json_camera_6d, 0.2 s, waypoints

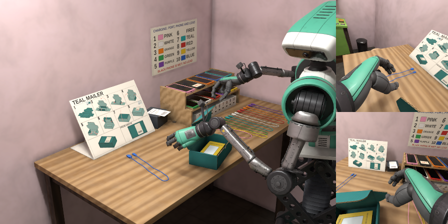R 245 -73 1964, -48 88 3, -64 -38 67, 31, tips 15 24 124, 24 69 126, 6 70 125, -10 40 66, -21 39 59. L 29 122 1712, -38 36 85, 86 -21 47, 31, tips 15 -24 125, 24 -70 125, 6 -70 125, -10 -40 66, -21 -39 60. Base. Camera 921, -2 -93 -38
{"right": {"position": [0.245, -0.073, 1.964], "rotation": [-0.598, -0.299, -0.743, -0.641, -0.378, 0.668], "gripper": 0.031, "thumb": [0.015, 0.024, 0.124], "index": [0.024, 0.069, 0.126], "middle": [0.006, 0.070, 0.125], "ring": [-0.010, 0.040, 0.066], "little": [-0.021, 0.039, 0.059]}, "left": {"position": [0.029, 0.122, 1.712], "rotation": [-0.347, -0.909, 0.232, 0.859, -0.209, 0.467], "gripper": 0.031, "thumb": [0.015, -0.024, 0.125], "index": [0.024, -0.070, 0.125], "middle": [0.006, -0.070, 0.125], "ring": [-0.010, -0.040, 0.066], "little": [-0.021, -0.039, 0.060]}, "base": [0.000, 0.000, 0.000]}

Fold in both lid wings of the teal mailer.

{"right": {"position": [0.246, -0.073, 1.989], "rotation": [-0.658, -0.412, -0.630, -0.517, -0.360, 0.776], "gripper": 0.030, "thumb": [0.015, 0.023, 0.124], "index": [0.024, 0.069, 0.126], "middle": [0.006, 0.070, 0.125], "ring": [-0.010, 0.041, 0.066], "little": [-0.021, 0.039, 0.059]}, "left": {"position": [0.028, 0.122, 1.711], "rotation": [-0.346, -0.909, 0.234, 0.859, -0.207, 0.467], "gripper": 0.031, "thumb": [0.015, -0.024, 0.125], "index": [0.024, -0.069, 0.125], "middle": [0.006, -0.070, 0.125], "ring": [-0.010, -0.040, 0.067], "little": [-0.021, -0.039, 0.060]}, "base": [0.000, 0.000, 0.000]}
